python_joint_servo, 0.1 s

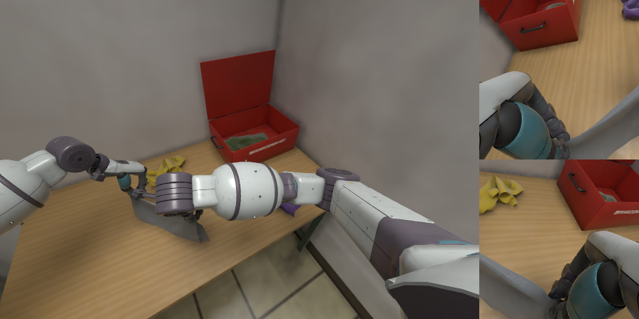R joints 60 22 -77 126 32 -115 114, 450 74 972, -13 17 -98, 88 -44 -19, 0, tips 21 44 154, 31 61 155, 5 60 154. L joints 55 62 -57 110 74 -65 1, 579 266 973, -21 7 -98, -72 66 20, 0, tips 22 -47 154, 29 -64 155, 7 -60 154. Torso joints 563. Base. Head -12 45. Camera 115 -17 1546, 69 -15 -71, -21 -98 0
right.servo_j([1.045, 0.384, -1.346, 2.192, 0.555, -2.007, 1.988])
right.gripper.move(0.000)
right.move_thumb(0.021, 0.044, 0.154)
right.move_index(0.031, 0.061, 0.155)
right.move_middle(0.005, 0.060, 0.154)
left.servo_j([0.964, 1.075, -0.995, 1.927, 1.298, -1.143, 0.024])
left.gripper.move(0.000)
left.move_thumb(0.022, -0.047, 0.154)
left.move_index(0.029, -0.064, 0.155)
left.move_middle(0.007, -0.060, 0.154)
torso.move(0.563)
base.move(0.000, 0.000, 0.000)
head.move(-0.211, 0.786)

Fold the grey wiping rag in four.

right.servo_j([1.052, 0.385, -1.351, 2.194, 0.563, -2.002, 2.003])
right.move_thumb(0.025, 0.076, 0.141)
right.move_index(0.028, 0.041, 0.146)
right.move_middle(0.007, 0.051, 0.149)
left.servo_j([0.971, 1.072, -0.996, 1.922, 1.307, -1.154, 0.013])
left.move_thumb(0.025, -0.080, 0.141)
left.move_index(0.029, -0.041, 0.145)
left.move_middle(0.007, -0.051, 0.150)
